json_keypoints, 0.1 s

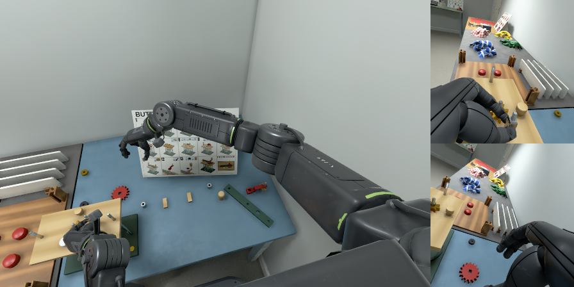R 545 132 277, -15 23 -96, 36 92 16, 46, tips 13 10 104, 20 68 105, 5 69 105, -9 34 55, -18 33 50. L 388 280 229, 78 3 -63, 10 -99 8, 1, tips 13 -29 105, 14 -48 105, 6 -38 52, -8 -36 47, -18 -35 42. Base. Camera 126 -18 809, 60 -15 -79, -25 -97 0
{"right": {"points": [563.1, 104.9, 392.8, 533.0, 102.3, 272.1, 556.8, 162.5, 282.7], "thumb": [12.7, 10.3, 104.4], "index": [19.9, 68.4, 105.4], "middle": [5.2, 68.6, 105.1], "ring": [-8.5, 33.8, 55.4], "little": [-18.2, 33.3, 49.8]}, "left": {"points": [295.2, 276.5, 304.2, 389.5, 269.4, 229.7, 387.4, 290.7, 228.0], "thumb": [13.1, -28.8, 104.6], "index": [13.7, -47.6, 105.3], "middle": [5.6, -38.1, 52.4], "ring": [-8.2, -36.3, 47.2], "little": [-18.4, -35.0, 42.5]}, "base": [0.0, 0.0, 0.000]}

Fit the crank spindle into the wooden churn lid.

{"right": {"points": [562.8, 104.8, 392.9, 532.9, 102.3, 272.2, 556.6, 162.3, 282.8], "thumb": [12.6, 10.6, 104.4], "index": [19.8, 68.9, 105.3], "ring": [-8.5, 33.9, 54.8], "little": [-17.9, 33.4, 49.3]}, "left": {"points": [295.2, 277.1, 302.6, 389.6, 270.5, 228.0, 387.5, 290.7, 226.4], "thumb": [14.7, -39.8, 101.3], "index": [15.2, -37.5, 101.7], "middle": [5.6, -38.1, 52.3], "ring": [-8.3, -36.5, 47.2], "little": [-18.2, -35.0, 42.4]}, "base": [-0.1, -0.1, 0.000]}
